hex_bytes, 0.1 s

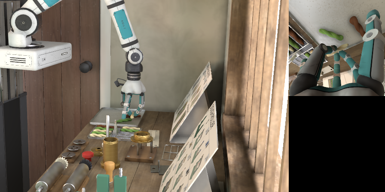R -37 552 1951, 0 100 -3, 100 0 -5, 11, tips 0 -13 146, 101 -33 139, 8 12 146, -8 11 146, -99 -32 140. Base. Camera 1423, 1 24 97, 100 -2 0

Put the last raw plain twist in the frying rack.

8027FF7F8800800800FFF800800800800800800800800800800800800800800800800800800
